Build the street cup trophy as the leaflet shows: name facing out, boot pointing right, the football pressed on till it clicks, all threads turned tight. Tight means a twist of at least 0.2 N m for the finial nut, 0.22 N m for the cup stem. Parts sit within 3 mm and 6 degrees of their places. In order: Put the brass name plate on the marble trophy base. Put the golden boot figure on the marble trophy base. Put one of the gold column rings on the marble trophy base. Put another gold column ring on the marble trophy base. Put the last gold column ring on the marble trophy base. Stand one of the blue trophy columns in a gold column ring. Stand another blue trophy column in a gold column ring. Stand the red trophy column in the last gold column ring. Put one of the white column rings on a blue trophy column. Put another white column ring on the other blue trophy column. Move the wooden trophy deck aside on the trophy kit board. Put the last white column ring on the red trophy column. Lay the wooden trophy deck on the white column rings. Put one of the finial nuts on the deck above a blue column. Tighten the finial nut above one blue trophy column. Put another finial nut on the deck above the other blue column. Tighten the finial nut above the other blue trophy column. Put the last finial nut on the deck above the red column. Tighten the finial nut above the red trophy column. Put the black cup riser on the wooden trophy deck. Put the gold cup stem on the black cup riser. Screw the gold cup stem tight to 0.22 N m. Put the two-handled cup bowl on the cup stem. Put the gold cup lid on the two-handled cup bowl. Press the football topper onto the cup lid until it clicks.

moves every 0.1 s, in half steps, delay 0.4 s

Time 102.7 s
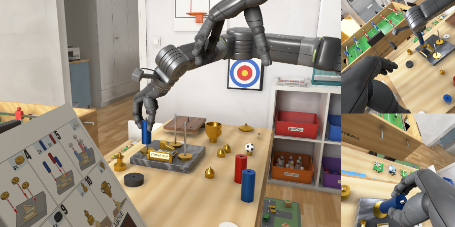C515 R482571474500600501433499574019t516528624i524561625m506564625r490543556l478541551e558510507 L531512397508599512584499446096t515512623i521394624m504394625r487393622l472396602e566496307

R502500500t500527489m500487494
hold
hold
hold
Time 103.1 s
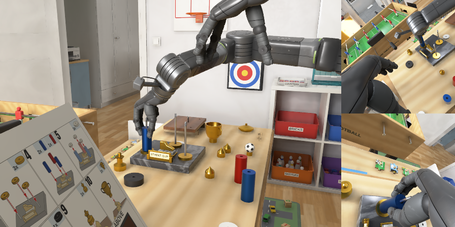C515 R482573474499600501433499574019t516528624i524561625m506564625r490543556l478541551e558511507 L531512397508599512584500446096t515512623i521394624m504394625r487393622l472396602e566495307

Li501500500r500508501l500501501
Li502500500m501500500r500538496l502520507
Lm502500500r502563471l505552499
Li502500500r502555450l507563471
Lr502528451l505543452
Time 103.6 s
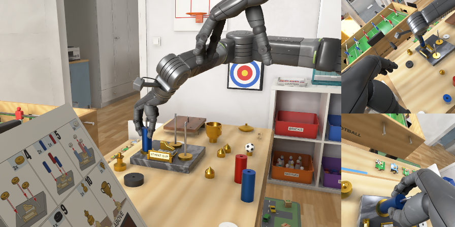C515 R482573474499600501433499574019t516528624i524561625m506564625r490543556l478541551e558511507 L531512397508599512584500446096t515512623i521394624m504394625r488395622l472396602e566495307

Lr501505472l502514460
Rt499527490 Ll501500484
Lr500499497l501500498
Rt499514496i499494498m500493498 L505510503500502502500t500495501i500509501m500506500r500500498l500500497
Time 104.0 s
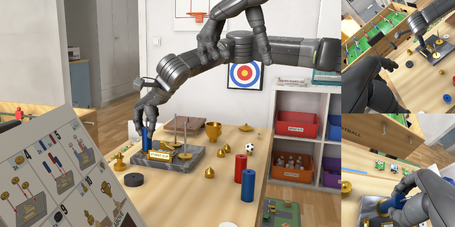C515 R482573474499600501433499574019t516528624i524561625m506564625r490543556l478541551e558511507 L531512397508599512584500446096t515512623i523395624m506394625r489459585l478457590e566495307

Rt501500500i500500501m500499500 L510530510498504502500t500489501i500514501m500511500
Rt501499500i500501500m500501500 L518558518495504503500t500489501i500514500m500512500
R502496500t500499500i500502500m500502500 L523582526495506503500t500487500i500511500m500512500
Rt500499499i500502499 L528596529495506505500t500488500i500512500m500512500l501500500
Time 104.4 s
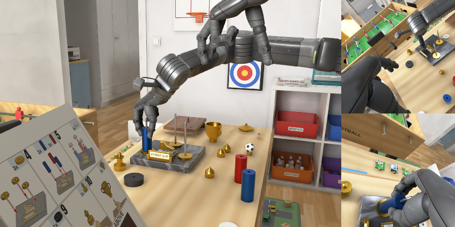C515 R482573474499600501433499574020t516528624i524561625m506564625r490543556l478541551e558511507 L531512397508599512584500446096t515511623i524397625m506395625r490459567l479462562e566496307

Rt500498500i500503500m500503500 L530604531495508505500t500487500i500512500m500512500e486540509
R502482498t499493500i500511500m500508500r500500503l500500502 L530604533495508505500t500488500i500505500m500512500e484538515
R502458498t499491500i500512500m500509500r500499503l500499503 L530604533495508505500t500495500i500504500m500505500
R504434501500496500500t499494500m500507500r500498507l501498506 L530606531495508505500t500497500m500505500
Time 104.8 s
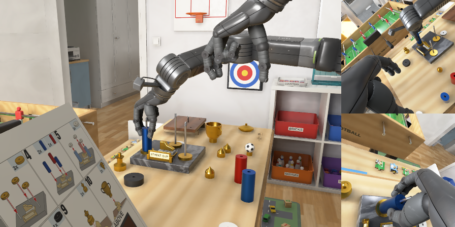C515 R482573474500600501433499574024t517525624i524563625m506566625r490543556l478541551e558511507 L535527401506599508582500443068t515496624i524414625m506411625r490460566l478461560e564502308

R509426506500490500500r500499504 L530606529495506505500t500499500m500502500
R515430514500482502500r500500504l500500503 L528604529495506505500t501485498i499508499m500508498r500500498l500499498
R522442521498472502500m500501500r500500502l500500502e539476545 L527602528495506505500t500498500i500502500m500501500r501500500l500499500e483552531
R527456528498464502500r500500502l500500502e549482556 L522590523495506503500i500499500r500500501l500500501
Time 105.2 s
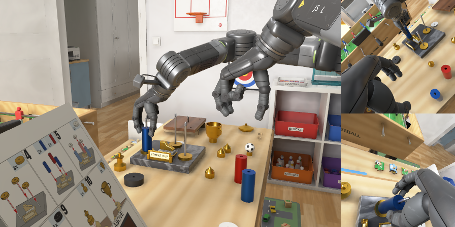C515 R482567474499600501433499574042t516517624i524575625m506575625r490541559l478540554e559508508 L540547407503600504579500438050t515486624i524422625m506421625r490460566l479461560e561510311

R530466531498460502500r500500502 L515572516497504503500r500500501l500500501
R530474531497460503500r500500502 L509546506
R530478531495460503500l501500501 L504522501
R530480533496460501500r500499501
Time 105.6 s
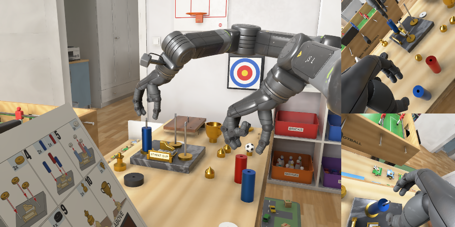C515 R486556478498600500421499561044t515517624i524576625m506576625r490541564l478539558e566504516 L545567413501600500576500435041t515481624i523425625m506424625r490460566l479460559e557520317

R530482533496460501500
R530486533496458499500
R530488531496458499500
R530488531496458499500
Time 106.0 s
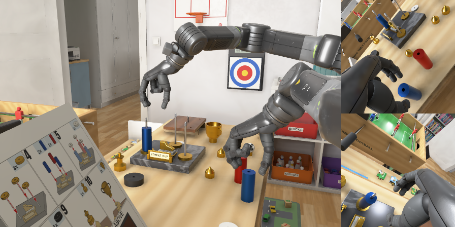C515 R490552484497600497409498541044t515517624i524576625m506576625r490541565l479539559e577505527 L545574414499600500576500435045t515483624i524423625m506423625r490460566l478461560e557524318

R530488531496460501500
R530490533496460501500
R530492533496460499500 L502498498
R528492533496458499500
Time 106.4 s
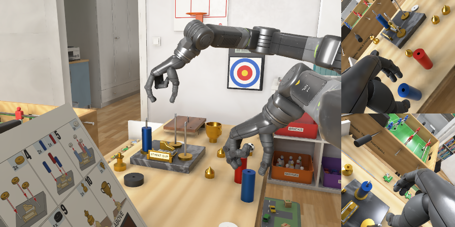C515 R496550490499600494401499515044t515517624i524576625m506576625r490540566l479539560e588508535 L545574414499600500576500435045t515484624i524423625m506423625r490460566l478461560e557524318

R530492531496458499500
R530492531496458499500
R530494531497458497500
R528494531497458497500
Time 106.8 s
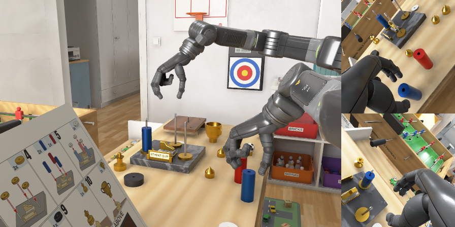C515 R502548498501600491401499484044t515517624i524576625m506576625r490540566l479539560e596510539 L545574414499600500576500435045t515484624i524423625m506423625r490460566l478461560e557524318

R528494531498460498500e507496504
R525494528498464500500
R520494521498472500500
R513498513498482500500
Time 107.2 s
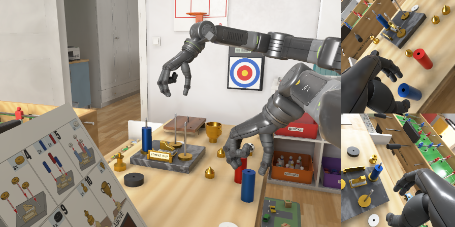C515 R508547504505599489410500457044t515517624i524576625m506576625r490540566l479539560e600512541 L545574414499600500576500435045t515484624i524423625m506423625r490460566l478461560e557524318

R507498504500490500500
hold
hold
hold
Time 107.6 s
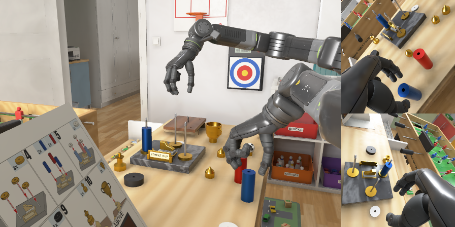C515 R511547509508599489420499441044t515517624i524576625m506576625r490540566l479539560e601512541 L545574414499600500576500435045t515484624i524423625m506423625r490460566l478461560e557524318

hold
hold
L503498497
hold
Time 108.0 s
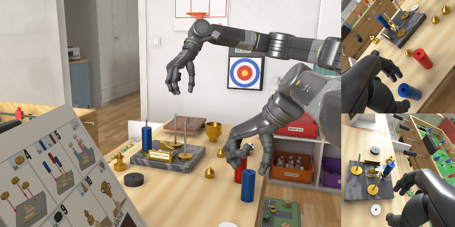C515 R511547509508599489421499439044t515517624i524576625m506576625r490540566l479539560e601512541 L545574414499600500576500435045t515484624i524423625m506423625r490460566l478461560e557524318

L501498496
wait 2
L502498498
L502500498
L504516499
L504532499500500498500
L504536499
L502524498
L502510498
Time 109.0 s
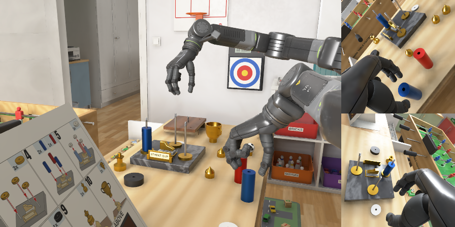C515 R511547509508599489421499439044t515517624i524576625m506576625r490540566l479539560e601512541 L545574413499600500576500435045t515484624i524423625m506423625r490460566l478461560e558525318

hold
L502500498
hold
hold
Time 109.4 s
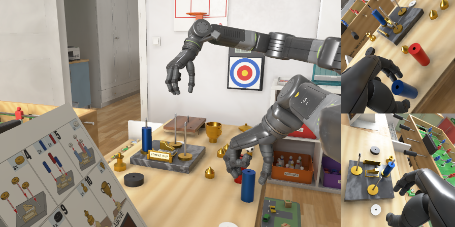C515 R511547509508599489421499439044t515517624i524576625m506576625r490540566l479539560e601512541 L546580414500600500576500435045t515484624i524423625m506423625r490460566l478461560e558529318

Lt500494500i500505500m500505500
hold
Lt500494500i500505500m500505500
Lt500496500i500505500m500505500
Lt500496500i500505500m500505500
Lt500496500i500505500m501505500
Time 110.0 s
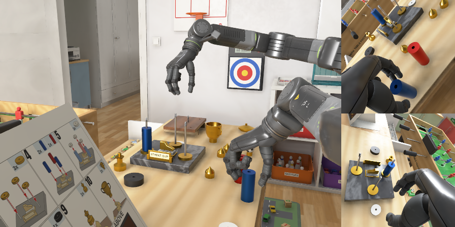C515 R511547509508599489421499439044t515517624i524576625m506576625r490540566l479539560e601512541 L546580414500600500576500435038t515480624i524427625m506427625r490460566l478461560e558529318

Lt500496500i500505500m501505500
Lt500496500i500505500m500505500
Lt500501500i500505500m500501500
Lt500493498i500502499m500503498
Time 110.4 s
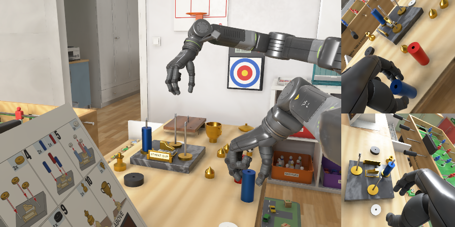C515 R511547509508599489421499439044t515517624i524576625m506576625r490540566l479539560e601512541 L546580414500600500576500435027t515475624i524432625m506432625r490460566l478461560e558529318

Lt501482495i499506498m500507497r500500497l501500498
Lt503472490i498510496m499512495
L500494498t503472490i498513496m499513495r500500497l501500497
L500490498i498514495m499514494r500500497
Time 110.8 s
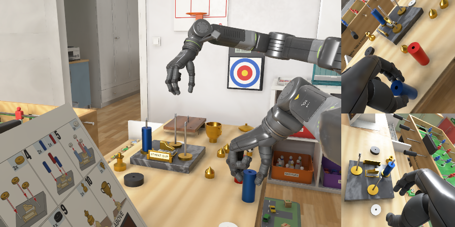C515 R511547509508599489421499439044t515517624i524576625m506576625r490540566l479539560e601512541 L546580414500600500576500435024t515475625i524436626m506435625r490460566l478461560e558529318

L500476500r500500497l500500498
L499458504r500500497l500500498
L490436516500504502500r500500497l500500498e488456518
L476422536500508500500e482446535
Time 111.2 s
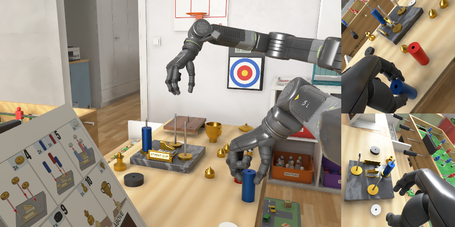C515 R511547509508599489421499439044t515517624i524576625m506576625r490540566l479539560e601512541 L546580414500600500576500435020t516471624i524435625m506435625r490460563l479460557e558528318

L461418555500510500500m500513495r500499497l500499498e477446550
L454424570500512500500e476456564
L448432579502514500500e477462575
L445438582502514500500r500499499l500499498
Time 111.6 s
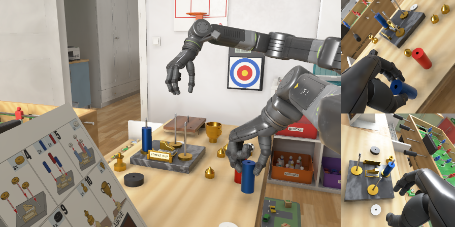C515 R512547509508599489421499439044t515517624i524576625m506576625r490540566l479539560e601512541 L543569417500600500574500433020t515471624i524436625m506436625r490460559l479460554e556521321

L443444582502514502500
L441446583502514502500
L440452585500516502500r499499499
L440456587500516500500e498478600
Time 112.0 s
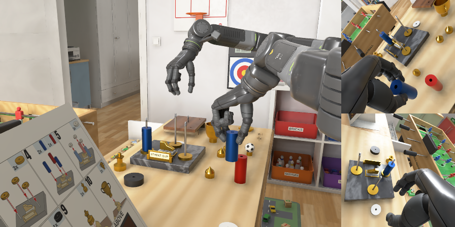C515 R511547509508599489420499439044t515517624i524576625m506576625r490540566l479539560e601512541 L535558430501600500569500428020t515471624i524436625m506436625r490459557l478459553e552513334

L442460586502516500500e507462600
L446466578502514502500e513456597
L456478562502510502500e515468583
L471498539502506502500e510492557
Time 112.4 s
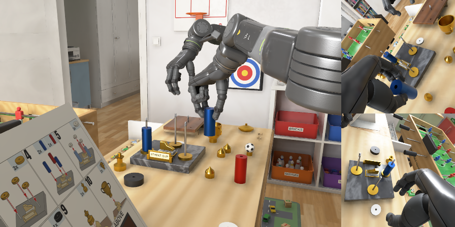C515 R511547509508599489420499439044t515517624i524576625m506576625r490540566l479539560e601512541 L521547449500600499560499420020t515471624i524436625m506436625r490458556l478459551e550509352

R502496498 L484508517
hold
hold
hold
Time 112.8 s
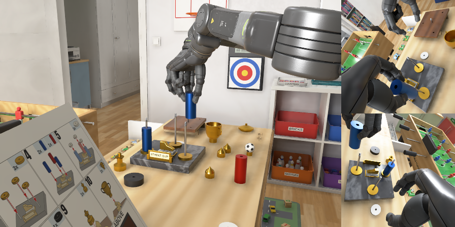C515 R512547509508599489421499439044t515517624i524576625m506576625r490540566l479539560e601512541 L513543462500600500554499416020t515471624i524436625m506436625r490458556l478459551e552503368

hold
L502506498502500502500
L504514499503500503500
L505516497
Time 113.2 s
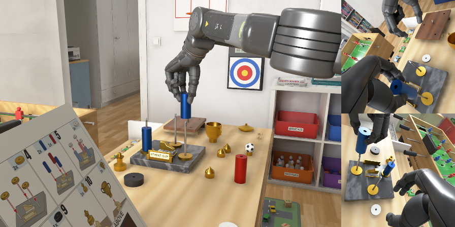C515 R512547509508599489421499439044t515517624i524576625m506576625r490540566l479539560e601511541 L512544462500600500554500416020t515471624i524436625m506436625r490458556l478459551e553504368

L503510497
L500506498
L502504498
L502506498
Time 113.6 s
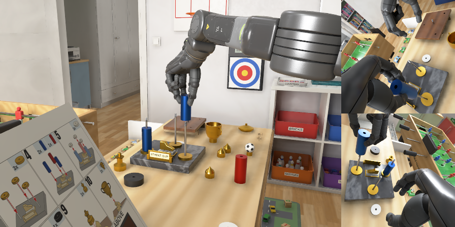C515 R512547509508599489420499439044t515517624i524576625m506576625r490540566l479539560e601511541 L512547463499600502553502416020t515471624i524436625m506436625r490458556l478459551e552505367

L503506497
hold
hold
hold
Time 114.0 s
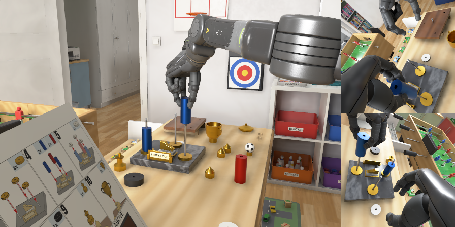C515 R512547509508599489421499439044t515517624i524576625m506576625r490540566l479539560e601511541 L512548463499600501553502416020t515471624i524436625m506436625r490458556l478459551e552506367

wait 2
L502510498
L502528498
L502556498
L500574498
L502586498t502474490i497515495r500499500e497542503
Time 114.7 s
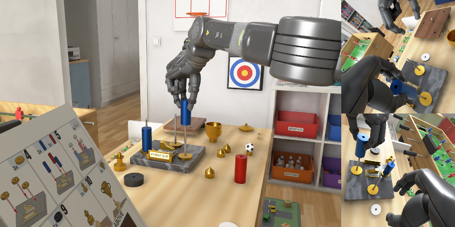C515 R512547509508599489421499439044t515517624i524576625m506576625r490540566l479539560e601511541 L512549463499600502554502416020t515471624i524436625m506436625r490458556l478459551e552507367

L502584498e499540504
L502562498
L502536498
L502516498
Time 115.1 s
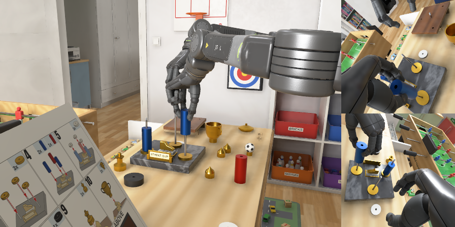C515 R512547509508599489420499439044t515517624i524576625m506576625r490540566l479539560e601512541 L512561463499600501554502416020t515471624i524436625m506436625r490458556l478459551e551514367

L503508497
hold
hold
hold
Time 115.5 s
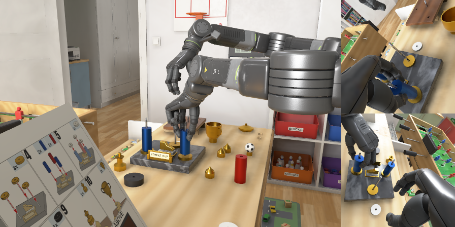C515 R512547509508599489421499439044t515517624i524576625m506576625r490540566l479539560e601512541 L512572463499600502553502416020t515471624i524436625m506436625r490457556l478459551e551519367

Rt500499500i500501500m500501500 Lt501487497i498508498m500507498
Lt501500500i500501500m500501500
Lt500501500i500499500m500499500
Lt500501500i500498500m500498500
Lt500501500i500498500m500498500
Lt500502500i500497500m500497500
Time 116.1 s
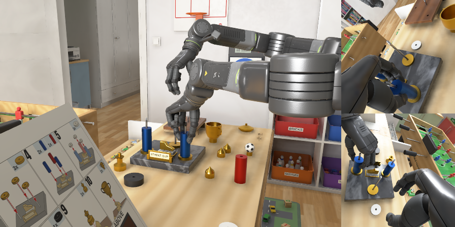C515 R512547509508599489420499439045t515516624i524576625m506577625r490540566l479539560e601512541 L512573463499600502553502416022t515472624i524435625m506435626r490457556l478459551e551519367

Lt500508500i500491500m500491500r500501502l500501501
Lt500509500i500491500m500491500r500502506l501502505
Lr500501505l500501504
Lt500503500r500501503l500501503
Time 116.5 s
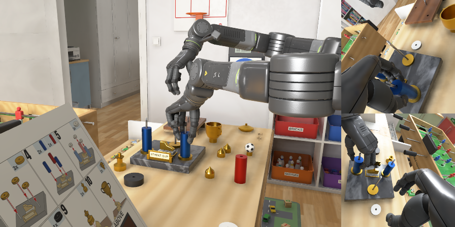C515 R512547509508599489421499439046t515516624i524577625m506577625r490540566l479539560e601512541 L512573463499600502554502416027t515474624i524432625m506433626r490457556l478459551e551519367

Lr500500502l500500502
Lr500500502
Lr500499503l501500502
Lr500500502
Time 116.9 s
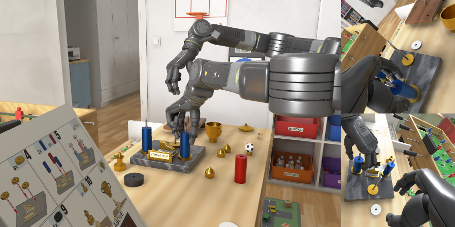C515 R512547509508599489421499439046t515516624i524577625m506577625r490540566l479539560e601512541 L512573463499600502554502416044t515483624i524424625m506424626r490459562l478460556e551519367

L502496498r500500502l500500502
Ll500500502
L502482498r500501501
L502462498r500501501
R507500487500498500500 L499442496
R517506467502492500500 L496432489500500498500
R529514441502484500500 L488428473501500496500
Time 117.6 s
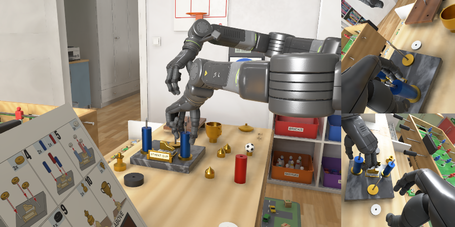C515 R512547509508599489421499439046t515516624i524577625m506577625r490540566l479539560e601512541 L512572463499600502554502416044t515483624i524424625m506424626r490459565l478461559e551519367

R538522418503478503500 L472426451504500493500e499472469
R545528406503474503500 L460432432506500489500e497480458
R549528400503472505500 L452442420507500485500e497488456
R551530399503470503500 L455456425507500485500e498494465
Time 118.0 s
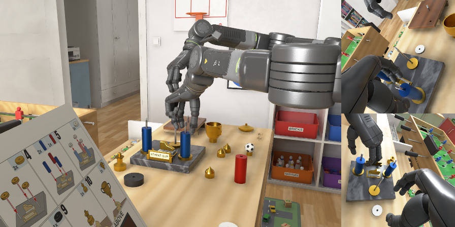C515 R513548505508599490423500437046t515516624i524577625m506577625r490540566l479539560e602512541 L511562462499600502554502416044t515483624i524423625m506424626r490460566l478461559e551514365

R549530398503470505500 L464466441506500489500e496492479
R549530398503472505500 L478478462504502493500e501494488
R551530399503472505500 L492488480
R551530399501472504500
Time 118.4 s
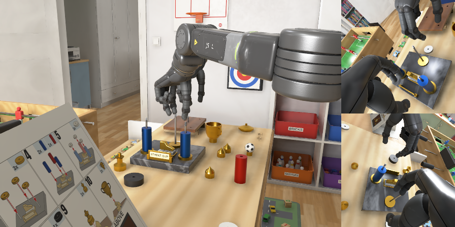C515 R522554488507600494435500424046t515516624i524577625m506577625r490540566l479539560e602513541 L503550449507600506554501416044t515483624i524423625m506424626r490460566l478461559e550510356

R551530399501470504500
R549530398501472504500e455498482
R549530398501472504500e448496476
R548532402501472504500e443498471
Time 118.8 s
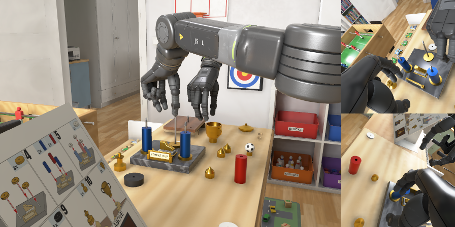C515 R531560468505600497451500413046t515516624i524577625m506577625r490540566l479539560e598514540 L499547442512599508553500415044t515483624i524423625m506424626r490460566l478461559e550510354

R545532407501474504500 L502498498
R537530426501478504500
R525526452500486502500
R514518474
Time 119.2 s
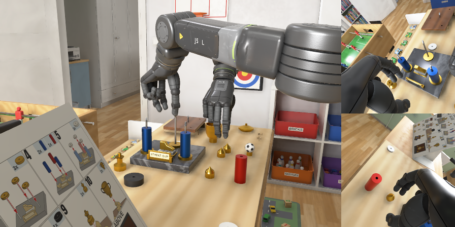C515 R540567449503600499468500405046t515516624i524577625m506577625r490540566l479539560e588513535 L499547442512599508553500415044t515483624i524423625m506424626r490460566l478461559e550509354

R508510490500498500500
hold
hold
hold
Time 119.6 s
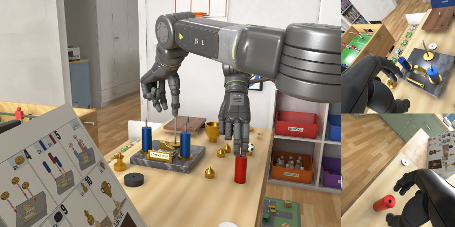C515 R546573437501600500481500402046t515516624i524577625m506577625r490540566l479539560e580515530 L499547442512599508553500415044t515483624i524423625m506424626r490460566l478461559e550509354

hold
hold
R498498498
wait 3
R504516501500500502500
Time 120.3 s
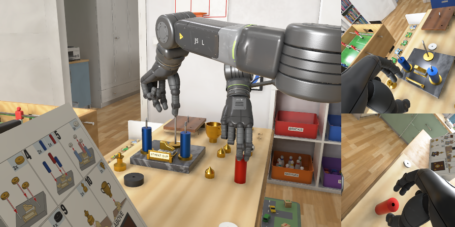C515 R546573436501600500481500402046t515516624i524577625m506577625r490540566l479539560e579515530 L499547442512599508553500415044t515483624i524423625m506424626r490460566l478461559e550509354

R503532503
R503538503
R502526500
R502512498
hold
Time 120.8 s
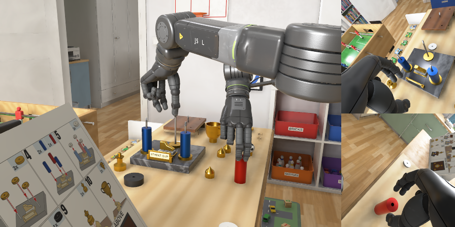C515 R546576436500600500481500402046t515516624i524577625m506577625r490540566l479539560e580516530 L499547442512599508553500415044t515483624i524423625m506424626r490460566l478461559e550509354

hold
Rt500503500i500498500m500498500
Rt500505500i500496500m500495500
hold
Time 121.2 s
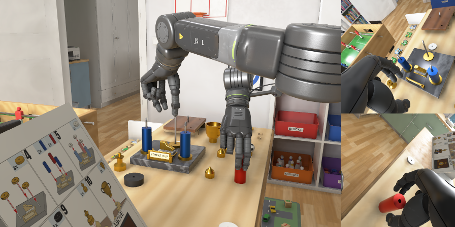C515 R546580436500600500481500402046t515516624i524577625m506577625r490540566l479539560e580518530 L499547442512599508553500415044t515483624i524423625m506424626r490460566l478461559e550509354

Rt500504500i500496500m500495500
Rt500504500i500496500m500495500
hold
Rt499503500i500496500m500495500
Rt499503500i500496500m500495500
